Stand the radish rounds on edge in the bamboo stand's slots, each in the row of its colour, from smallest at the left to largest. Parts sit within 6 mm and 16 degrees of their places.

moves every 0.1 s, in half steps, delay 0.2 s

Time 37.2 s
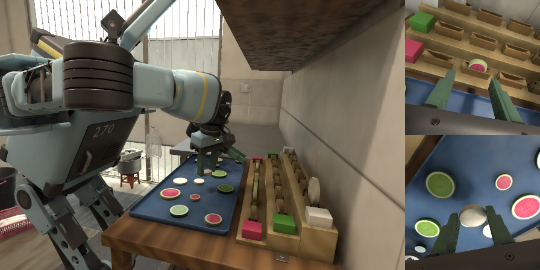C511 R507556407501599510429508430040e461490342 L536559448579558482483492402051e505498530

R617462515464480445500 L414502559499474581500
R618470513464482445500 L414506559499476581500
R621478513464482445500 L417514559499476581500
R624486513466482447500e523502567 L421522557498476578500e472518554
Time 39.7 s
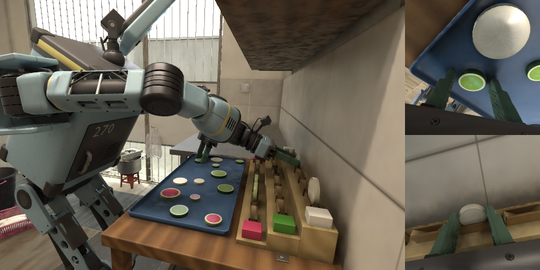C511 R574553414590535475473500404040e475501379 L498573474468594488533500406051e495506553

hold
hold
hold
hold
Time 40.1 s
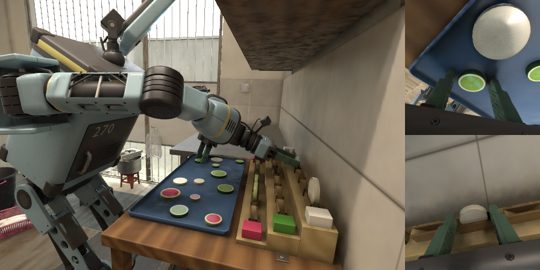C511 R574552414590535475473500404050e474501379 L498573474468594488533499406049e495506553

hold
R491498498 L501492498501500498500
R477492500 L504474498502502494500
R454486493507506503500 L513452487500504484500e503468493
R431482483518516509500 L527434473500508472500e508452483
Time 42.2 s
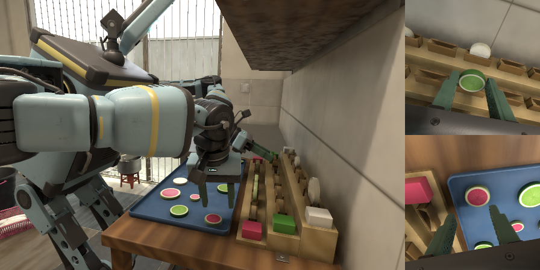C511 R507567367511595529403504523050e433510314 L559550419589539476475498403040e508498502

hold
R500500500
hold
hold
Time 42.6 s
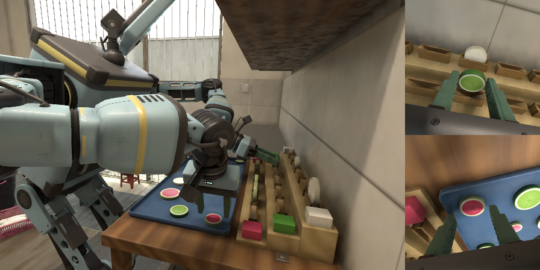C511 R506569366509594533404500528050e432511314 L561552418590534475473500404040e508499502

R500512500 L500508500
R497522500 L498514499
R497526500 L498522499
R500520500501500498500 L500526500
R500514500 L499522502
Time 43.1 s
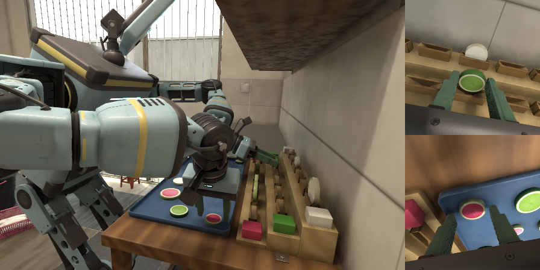C511 R505572367509594533404500527050e432513314 L561554418590534474473500404040e508501501

R501506498500500500489 L500512500501500498510
R500502500
hold
hold
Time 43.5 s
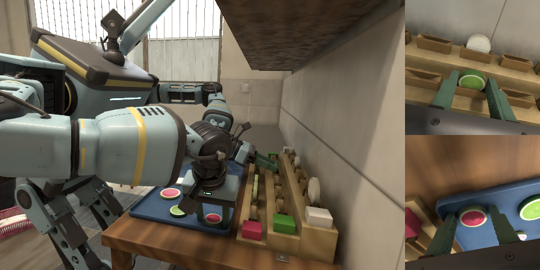C511 R506575366509594533404500528041e432514314 L561557418591534475473500404050e508503500

R500500500 L499500502
R502488501497496497500 L491496505
R503470505491492495500 L478488511497500503500
R512450520480484489500 L467482525491490514500e501478521
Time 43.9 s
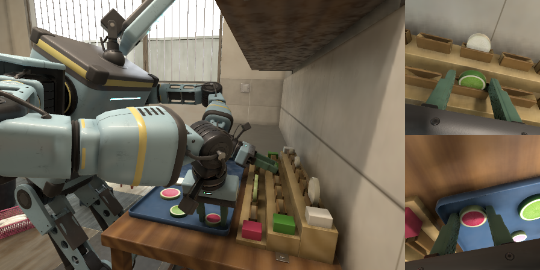C511 R506574366510594532404501527040e432514314 L560557419591534475473500404050e508503501

R522440536468476482500e539458521 L460480540487478526460
R534442556455466476500e563448540 L457482556479466542460
R545450572446458472500e579446559 L459488570472458554460
R551464583441454468500e588452576 L464496579469452560500
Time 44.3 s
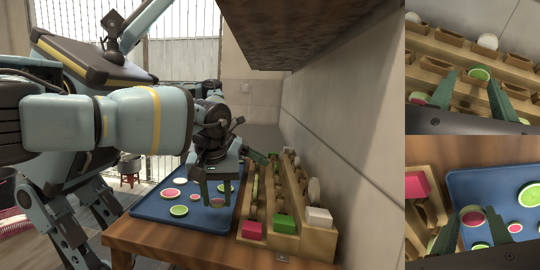C511 R510563373517598514402517508040e440505319 L552553426586548483488487402032e509498507

R554472582440452467500 L470502581468452562500
R556482584440452467500 L476506581467450563500
R557488585441452468500 L480510582468450564500
R559494586441452468500 L485516583468450564500
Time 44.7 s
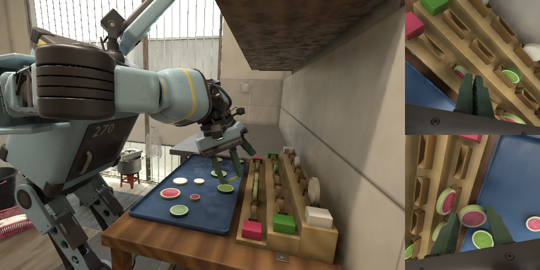C511 R522556391541589482413533463040e458497337 L545553443561579494532468411003e507499523

R559498583441452465500e552480607 L485522583467450563500
R559504583441452465500 L485526578467450563500e473524578
R558510581441454468500 L486532574468452562500
R554514567449458471500 L489534561470458556500
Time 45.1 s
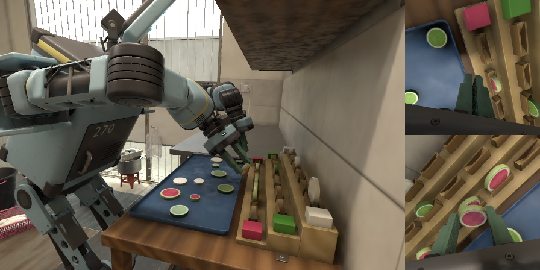C511 R534556410570563468442525422040e470493360 L542557461522597487575475439003e502504540

R548520552455462473500 L491536549475462550500
R534520531467472481500 L495528529482472535500
R521518515479482488500 L496522515488482524500
R510510503489492494500 L497512503494492511500
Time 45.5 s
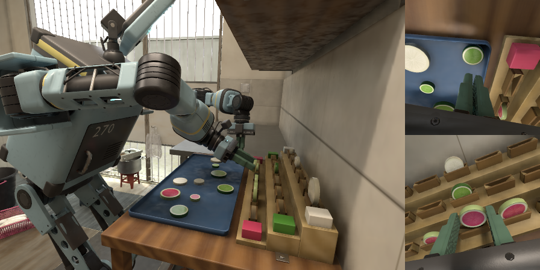C511 R544559422588538473469504405040e474496375 L540564472493595470594496466003e497510550

L499504502
R501502498
hold
L500502500
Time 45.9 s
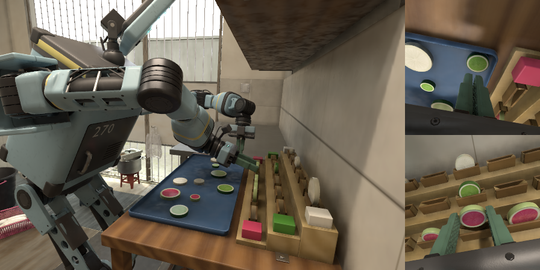C511 R546561422590534474472500404040e474497377 L540566472490594467595499469003e497512550

R500506500 L502512501
R499512502 L502520501
R499522502 L502522501
R500526500 L500518500
R500522500 L500514500
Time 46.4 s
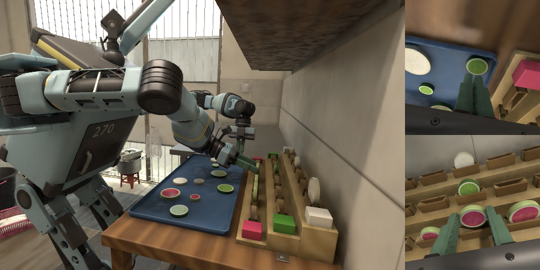C511 R546562422590534474472500404040e474499377 L540569473490594467595499469003e497513550

R500512500500500500510 L500510500
hold
hold
hold
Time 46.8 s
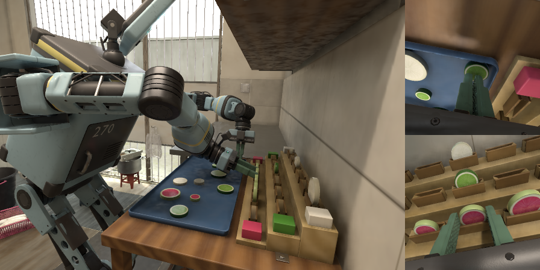C511 R546566422590534474472500404050e474502378 L540571473490594467595499469003e497514550

hold
R493496502 L493504499
R483492505503500503500 L484504497
R472484509510504513500 L478504498
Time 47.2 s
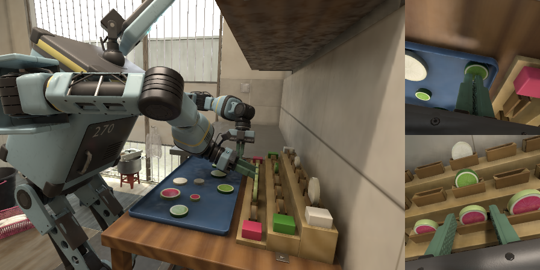C511 R545566422590534474472500404050e474501378 L540571473490594467595499469003e497514550

R463480514519510528519 L480504499500500503500
R455480518529516544500e493464477 L484502500
R448482522537520556500e493472474 L493498499502500501513
R447484527541522561500 L498492499500500500500
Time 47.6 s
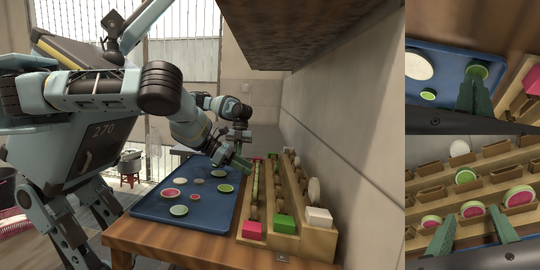C511 R539563424583549474467505406064e474496374 L537571472490594467595500469003e496514552

R446490528542522565500 L502484501500500500540e500486503
R448498530544524566500 L507484511500500500528
R449506531544524566500 L512490517
R452518531542522565500 L512496517
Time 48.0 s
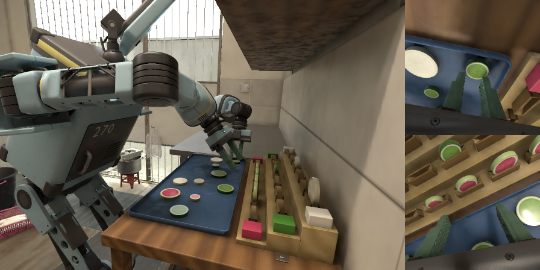C511 R527560430548586484448513416069e473496369 L536569472490594468595500469038e496512552

R455528530542522565500 L510498513
R466532524540520558500e502558501
R477532515534518550500e499556504
R488526508525514536500e499542504
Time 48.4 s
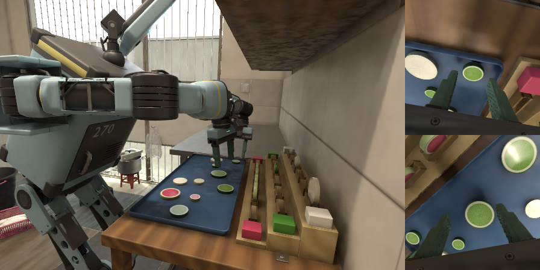C511 R517564437501600510429507430069e473508368 L538568476490594468595500469045e495512553

R492522507517508524500 L500502500
R497510503508504512500
hold
hold
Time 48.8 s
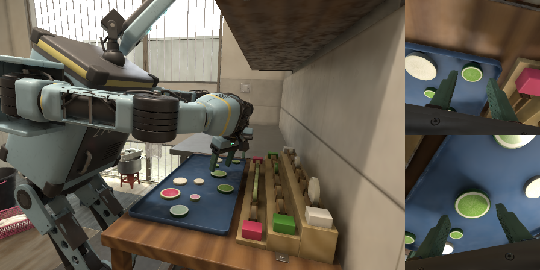C511 R515569438479594527423501437069e472515369 L538568476490594468595500469045e495512553

R500510500 L498510499
R500520500 L497520500
R498524499 L497524500
R500522500 L500520500
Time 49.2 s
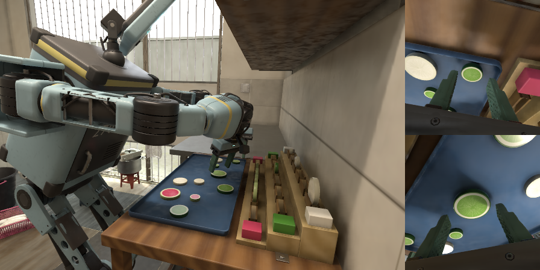C511 R515571438478594527422500437069e472516369 L538569475490594468595500469045e495513553

R501516498 L501514498
R500508500500500500487 L500508500500500500488
hold
hold
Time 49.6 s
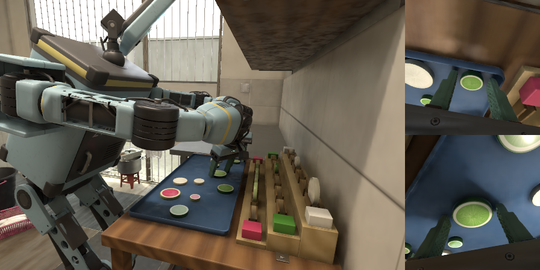C511 R515574438478594527422500437067e472518369 L538573475490594468595500469042e495514553

hold
R501498498 L500500500
R501484498497500497500 L500490500503504497500
R503464493493498492500 L501476498505508491500
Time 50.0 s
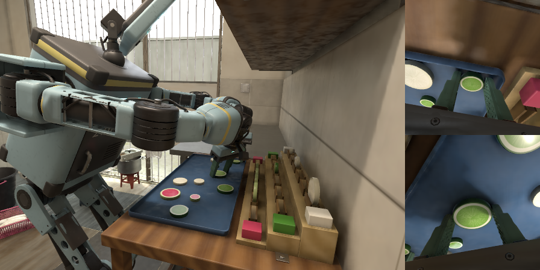C511 R515575438478594527422500437057e472518369 L538573475490594468595500469035e495514553

R507442475488494483500 L506456492509516479500
R514428454481490472500e495434462 L510442488515524469500
R522428428475486461500e488424449 L516436474522534456500
R529436410468482454500 L523436462527542447500
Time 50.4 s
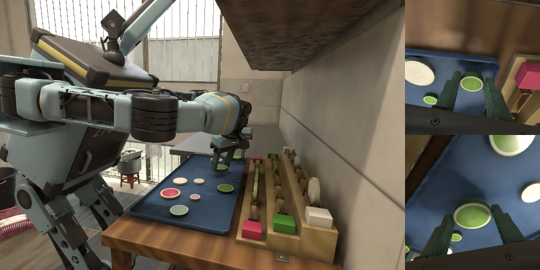C511 R517563433489598518425504434057e472509365 L539565474500597475590489458035e496510552

R535448397466482450500 L532442451531546443500
R538462392465482448500 L537452445532546441500e526460446
R541472386465480448500 L540464437532546438500
R541478386466480447500 L543472434532548438500
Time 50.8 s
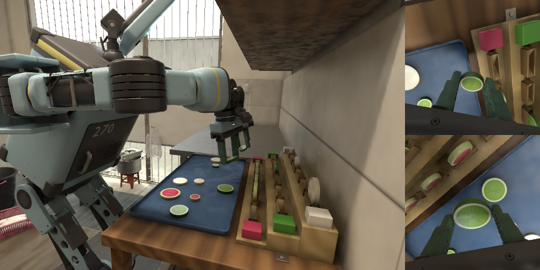C511 R524552412525597495438512422057e467496351 L545553465534594491563470428035e501501542

R542484385466482447500e456482431 L544482433531548440500
R543490386463482447500 L547486433531546440500
R546496386463482447500 L548496434531546440500
R545502390466482447500 L549502437529546441500
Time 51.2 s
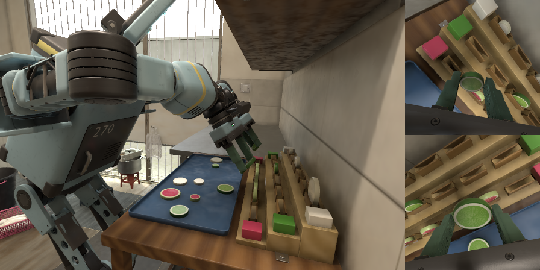C511 R533549387561576478455511412057e457492336 L555548450569572493520472406035e506499530

R542510403469484452500 L541512446527544447500e508514465
R537514422473486457500 L537516458523538452500e505514478
R529514451480488468500 L527518473516528464500
R520514472485492480500 L517518485510518478500
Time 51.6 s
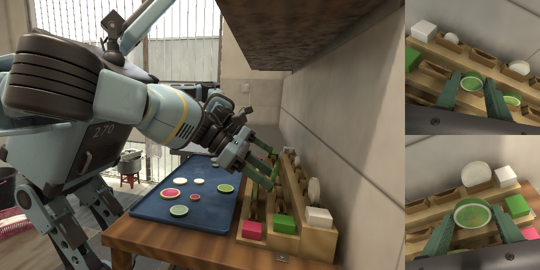C511 R542550367586545474469504405057e448499326 L564549439588542480482492402035e508501522

R510508488493496489500 L508508496506508489500
hold
hold
hold
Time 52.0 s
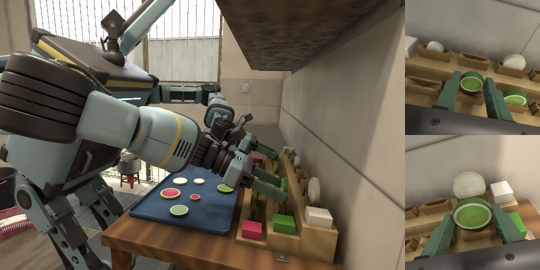C511 R544553363590535475473501404057e447503324 L566552437591534475473500404035e508503521

R500506500 L502508501
R500514500 L502514501498502499500
R500522500 L500522500
R500524500 L500526500500500500500
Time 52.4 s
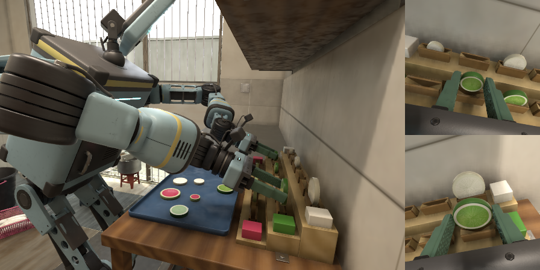C511 R544554363590535475473501404057e447504324 L566553437590534474473500404035e508504521

R500518500 L500522500
R500510500500502500511 L500514500500500500509
hold
hold
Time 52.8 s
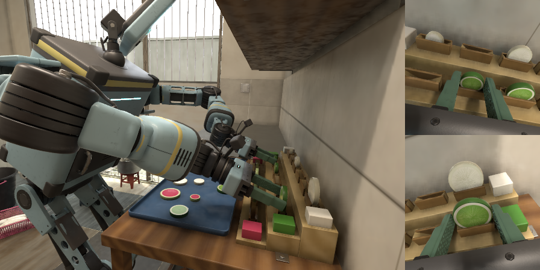C511 R544558363590534474472501404057e448507325 L566557437590534474473500404040e508507521

hold
R499500502 L497500500
R489494504 L489494504
R478488511502500501500 L475488508500498503500
R463482524508504512500e497472497 L456482516500494516500
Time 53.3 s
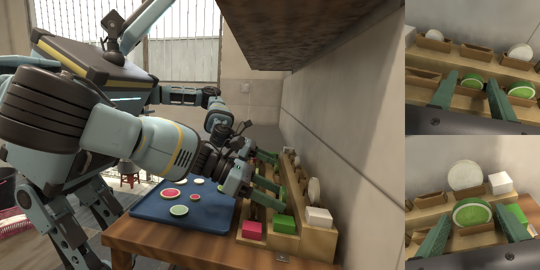C511 R544558363590535474472500404068e448507325 L566558437591534474473500404044e508507521

R451480538517508527495e503462505 L441480525499490533495
R449484554526514544500e510484510 L428482532500484551500
R449494567534518556500e521506519 L421492537498480566500
R454504576539520563500e535504533 L417500539499478574500
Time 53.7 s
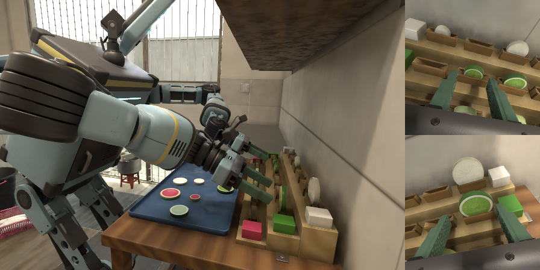C511 R536554369584548474468505405063e448502325 L556554441585548478478495403039e507500526

R459510583540520566500e545492546 L416506540498476578500
R462516585541520567500e548498555 L415512542498476578500
R465524585543522568500e544510554 L416522543499476581500
R470534581544522566500e543526558 L420530541499476581500
